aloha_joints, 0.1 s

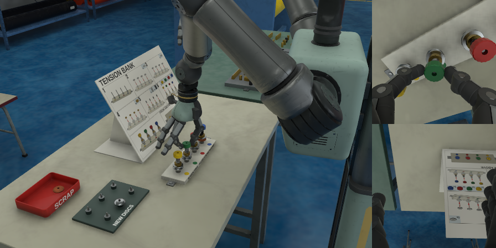R joints -26 146 27 84 -82 50 25, 528 -400 304, 0 0 -100, 0 100 0, 126, tips 0 -75 145, 23 74 147, 0 74 147, -23 74 147. L joints 136 2 -129 119 -41 25 -109, 418 14 84, 3 3 -100, -64 -77 -4, 23, tips 0 22 145, 23 -87 140, 0 -19 148, -23 -93 137. Torso joints 671. Base. Camera 89 1028 701, 27 -84 -46, -95 -30 -1
[2.372, 0.044, -2.247, 2.069, -0.715, 0.433, -1.899, 0.18, 0.000, 0.022, 0.145, 0.023, -0.087, 0.140, 0.000, -0.019, 0.148, -0.023, -0.093, 0.137, -0.456, 2.556, 0.473, 1.468, -1.432, 0.865, 0.433, 1.00, 0.000, -0.075, 0.145, 0.023, 0.074, 0.147, 0.000, 0.074, 0.147, -0.023, 0.074, 0.147, 0.671, 0.000, 0.000, 0.000]

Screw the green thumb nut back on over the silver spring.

[2.373, 0.046, -2.248, 2.072, -0.714, 0.429, -1.902, 0.20, 0.000, 0.023, 0.145, 0.023, -0.087, 0.140, 0.000, -0.020, 0.148, -0.023, -0.093, 0.137, -0.456, 2.556, 0.473, 1.468, -1.432, 0.865, 0.433, 1.00, 0.000, -0.075, 0.145, 0.023, 0.074, 0.147, 0.000, 0.074, 0.147, -0.023, 0.074, 0.147, 0.671, 0.000, 0.000, 0.000]
